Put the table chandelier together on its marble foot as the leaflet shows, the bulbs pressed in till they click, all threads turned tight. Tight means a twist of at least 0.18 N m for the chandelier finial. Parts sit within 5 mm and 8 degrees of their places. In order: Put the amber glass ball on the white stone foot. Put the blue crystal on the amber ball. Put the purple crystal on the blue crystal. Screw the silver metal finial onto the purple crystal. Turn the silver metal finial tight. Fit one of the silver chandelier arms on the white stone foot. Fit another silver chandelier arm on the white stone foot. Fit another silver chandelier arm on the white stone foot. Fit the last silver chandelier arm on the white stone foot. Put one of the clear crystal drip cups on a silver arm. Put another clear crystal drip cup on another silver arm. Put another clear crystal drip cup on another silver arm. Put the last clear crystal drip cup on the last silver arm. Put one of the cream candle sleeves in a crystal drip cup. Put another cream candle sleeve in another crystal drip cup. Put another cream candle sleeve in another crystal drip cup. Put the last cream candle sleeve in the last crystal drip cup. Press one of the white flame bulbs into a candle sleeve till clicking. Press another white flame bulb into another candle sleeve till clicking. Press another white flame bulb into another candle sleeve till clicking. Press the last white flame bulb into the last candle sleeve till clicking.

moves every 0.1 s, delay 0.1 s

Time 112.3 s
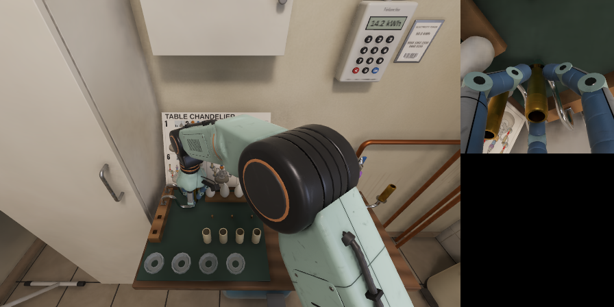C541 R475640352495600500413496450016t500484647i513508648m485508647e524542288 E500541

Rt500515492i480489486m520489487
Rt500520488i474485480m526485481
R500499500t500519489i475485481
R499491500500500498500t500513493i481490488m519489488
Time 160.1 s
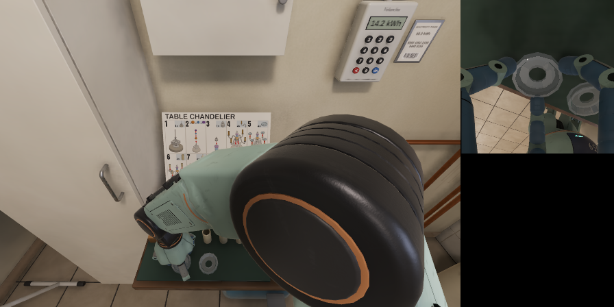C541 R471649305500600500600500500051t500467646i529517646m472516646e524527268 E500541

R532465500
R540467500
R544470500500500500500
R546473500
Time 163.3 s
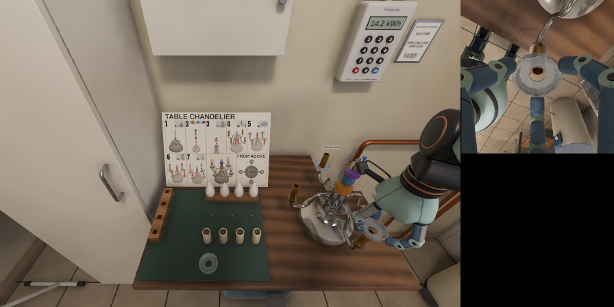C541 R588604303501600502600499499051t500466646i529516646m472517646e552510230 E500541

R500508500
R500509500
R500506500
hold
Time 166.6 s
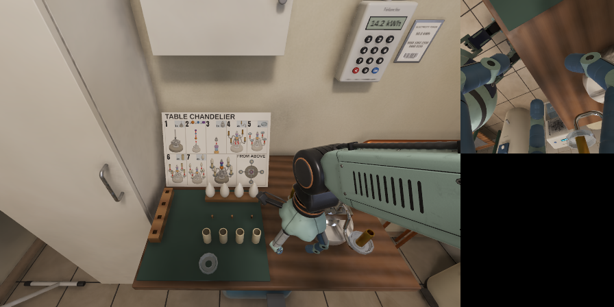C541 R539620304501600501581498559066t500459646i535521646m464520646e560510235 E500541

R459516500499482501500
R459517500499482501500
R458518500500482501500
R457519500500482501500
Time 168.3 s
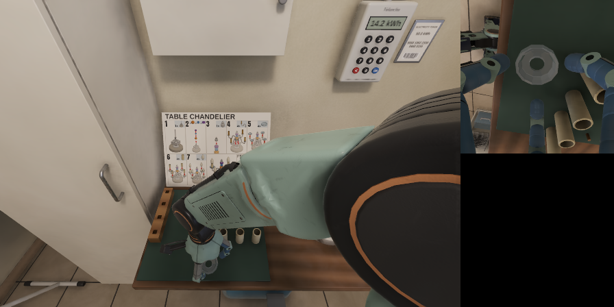C541 R490646304500600500526500597066t500459646i535521646m464520646e535521265 E500541

R500512499
R500515499
R500513500
R501508500
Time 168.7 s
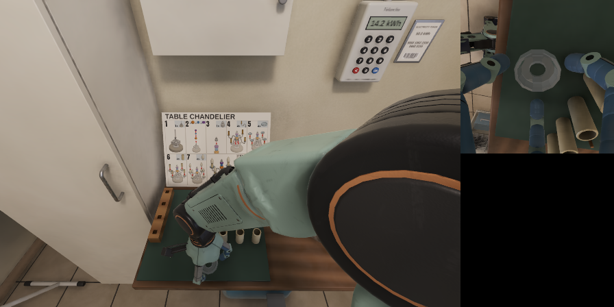C541 R490651304500600500526500597066t500459646i535521646m464520646e532523268 E500541

hold
R500500500
Rt500504500i496498500m504498500
hold
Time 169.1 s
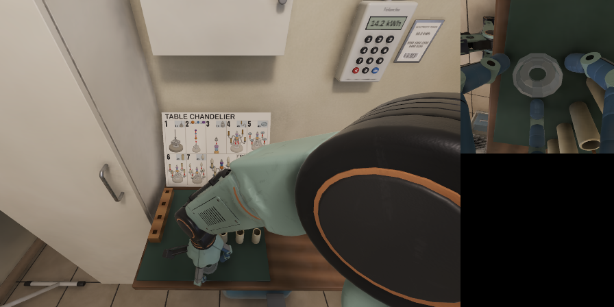C541 R490653304500600500526500597066t500459646i535521646m464520646e532524268 E500541

Ri496498500
Rt500504500i496498500m504498500
Rt500504500i496497500m504498500
hold
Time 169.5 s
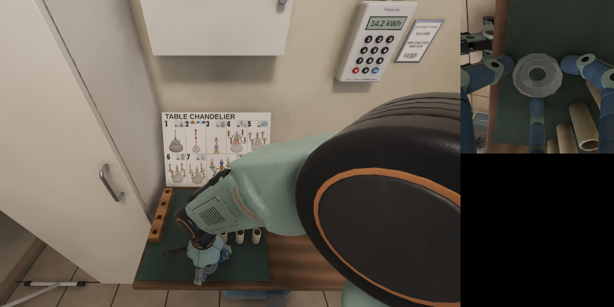C541 R490653304500600500526500597055t500465646i530518646m469518646e532524268 E500541

Rt500504500i496498500m504498500
Rt500501500i501500500m499500500
Rt500503500i495497499m505497499
Rt500507498i490494497m510494497
R501499500t500510497i485491495m515492495
R503490502t500510497i486492495
R506479504500499500500m513493495
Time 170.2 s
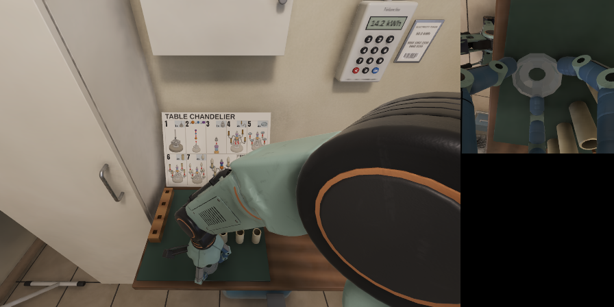C541 R491651304500600500526500597049t500467646i528516646m472516646e533523267 E500541

R515469508500498500500
R523463513500497500500
R528462516500497500500m512493496
R530463517500496499500
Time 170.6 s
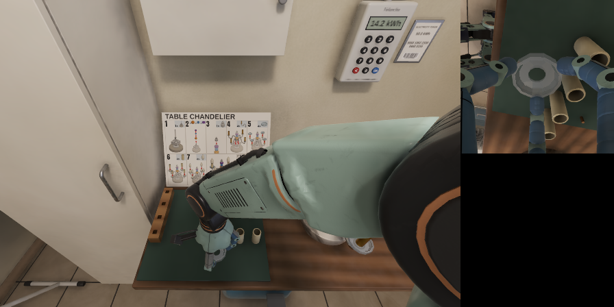C541 R500636309500600501522499598049t500467646i528516646m472516646e543517260 E500541

R531464518500495499500
R532466518500495499500
R534467519500496499500
R535468520500496499500
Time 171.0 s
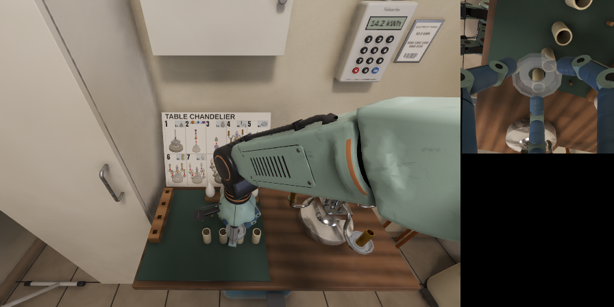C541 R514621317500600501515499599049t500467646i528516646m472516646e551514253 E500541

R536470521500495499500
R537471521500495498500
R537474521500495498500
R538476522500495499500
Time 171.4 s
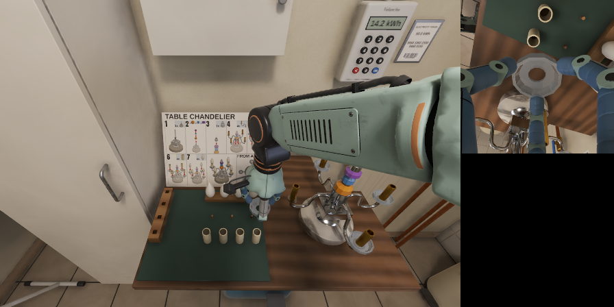C541 R530608326501600500507499600049t500467646i528516646m472516646e555513250 E500541

R541479523500496499500
R541484523500497499500
R536491521500497499500
R528497517
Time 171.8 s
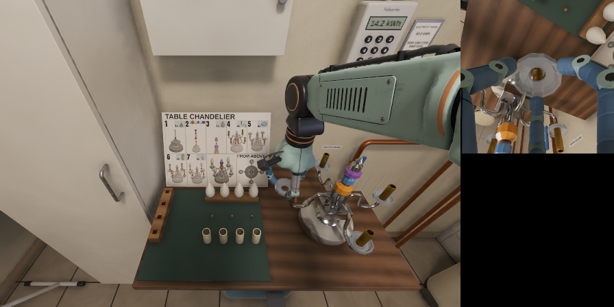C541 R547601335501600500502500600049t500467646i528516646m472516646e556514253 E500541

R519503511500499499500
R513506507500499499500
R507507504
R503506502
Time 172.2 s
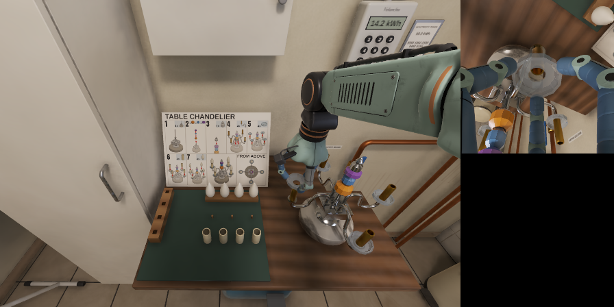C541 R554603339502600500501500600049t500467646i528516646m472516646e557515257 E500541

R500504500501500499500
R500502500
hold
hold
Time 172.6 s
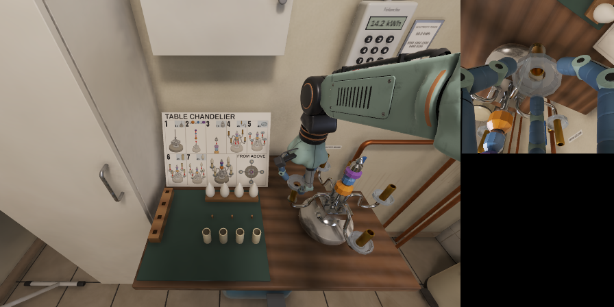C541 R554604339503600500501500600049t500467646i528516646m472516646e557515257 E500541

R500503500499500500500
R500506501
R500508501
R500509500
hold
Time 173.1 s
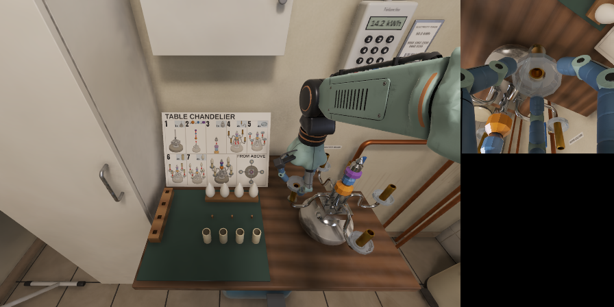C541 R554606339503600499501501600049t500467646i528516646m472516646e556515258 E500541

R500502500
hold
hold
R500507500
R500515500
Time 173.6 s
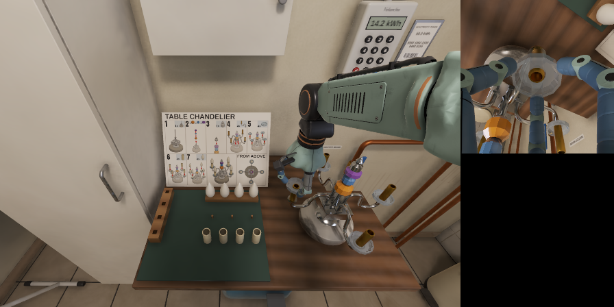C541 R554608339503600500501500600049t500467646i528516646m472516646e556516259 E500541

R500521500
R500524500
R501523500
R501518500t500508498i490495497m509495498
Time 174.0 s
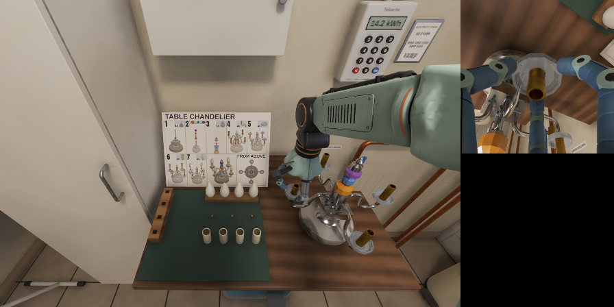C541 R554617339503600499500501600049t500467646i528516646m472516646e556517262 E500541

R500510500t500503499i497498499m503498499
Rt500499500i501500500m499500500
Rt500497500i503501500m498502500
Rt500495500i504502500m496502500
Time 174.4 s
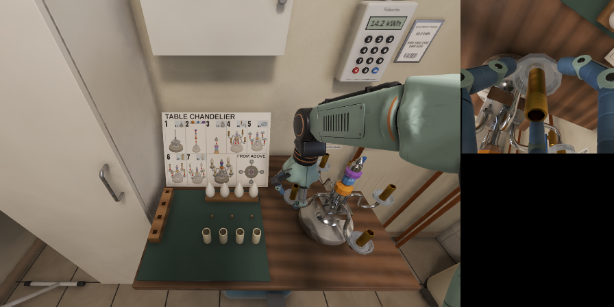C541 R554621339503600500500500600052t500466646i529517646m470517646e556517263 E500541

Rt500493500i506504500m494504500
Rt500495500m496503500
Rt500498500i503502500
R500498500
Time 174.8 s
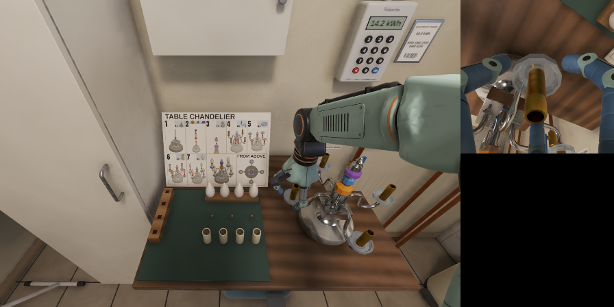C541 R554621339503600500500500600064t500459646i535520646m466520646e556518263 E500541

R500490499
R500481495500501500500t500505500i495497500m505497500
R498479482500503500500t500511500i490494500m510494500
R493485468500505500500t500511500i490494500
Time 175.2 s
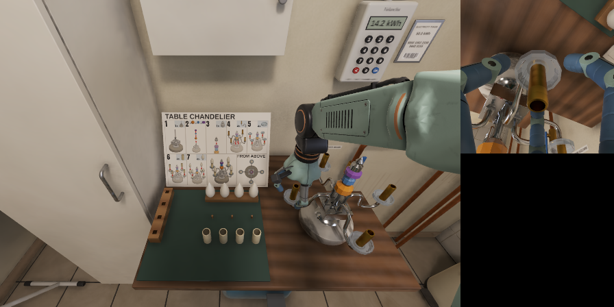C541 R554615337503600500502500600060t500462646i533519646m467519646e556515258 E500541

R484498461500506501500t500501500i498499500m501499500
R475512462500508501500t500505499i494497498m506496498
R468524473500509501500t500501500i499499500m501499500
R463531485499509501500t500506499i493496498m507496498
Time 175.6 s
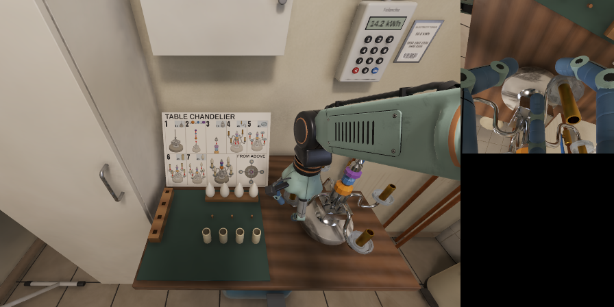C541 R547616323502600500511499599046t500468646i527515646m473515646e557512248 E500541

R462535496499508501500t500508498i490494497m510495497
R464535503500507501500t500501500i499500500m500500501
R473529506500505501500t500503499i496498499m504498499
R484521506500503501500t500499501i502501502m498501502
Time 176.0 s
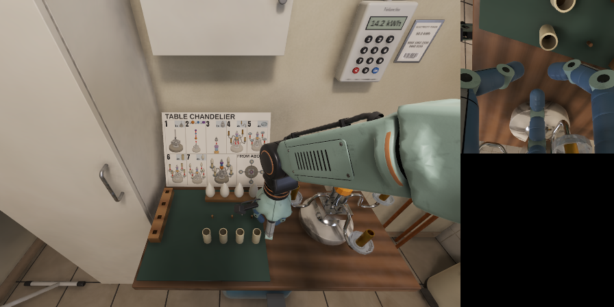C541 R530632320502600500524500597031t500475645i519511644m480512645e552516258 E500541

R493512504501502501500t500499501i503502502m497501501
R497506501
R499502500500500501500
Rm499501501
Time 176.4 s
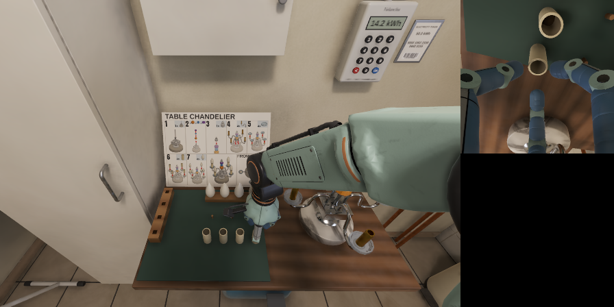C541 R527636321501600500526500597035t500474646i522513646m478512646e550517261 E500541

hold
hold
R500509500
R501517501
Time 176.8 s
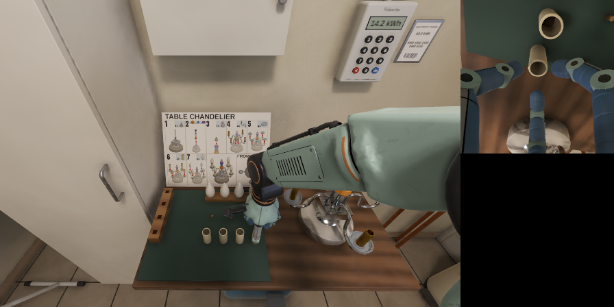C541 R527637322500600500526500597037t500474646i522513647m477513647e550517262 E500541

R501521501
R500519500
R500512499
R500503500
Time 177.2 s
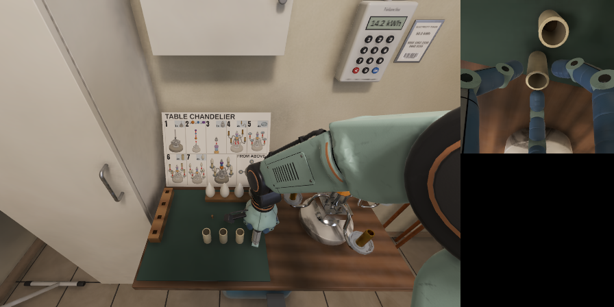C541 R527645321500600500526500597037t500474646i523513647m477513647e548520267 E500541

R500500500
Rt500504500i496497500m505497500
hold
Ri496497500m505497500
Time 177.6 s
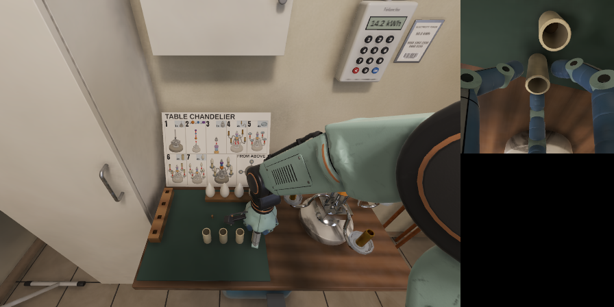C541 R527645322500600500526500597031t500477646i520512647m480512647e548520267 E500541

Rt500504501i495498500m505497500
Rt500504501i496498500m505497500
Rt500504500i495498500m505497500
Rt500503500i499500500m501499500
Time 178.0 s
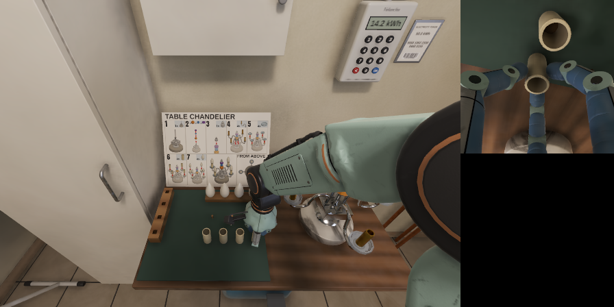C541 R527645322500600500526500597022t500480647i517510647m484509648e548520267 E500541

Rt500505498i494497497m506497497
Rt500509496i489494494m511494493
Rt500511494i485491492m516491491
R500498500m515492492
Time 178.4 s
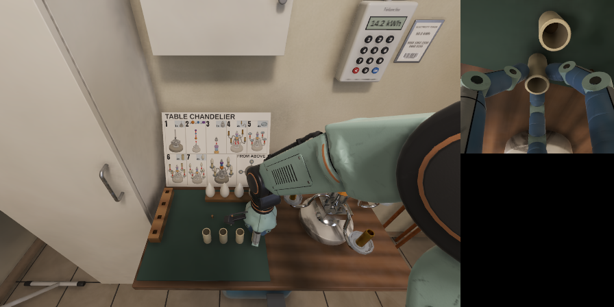C541 R527645322500600500526500597020t500482647i516509646m485509646e548520267 E500541

R500488500
R501475500m514492493
R508462499
R516455498
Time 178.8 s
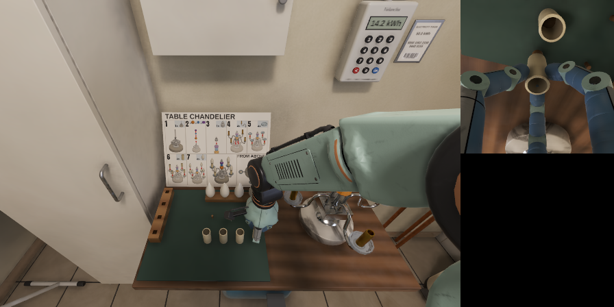C541 R528635321500600500526500597020t500482646i516509646m485509646e551516260 E500541

R525454497500500500500
R530456497
R534458497
R537461497
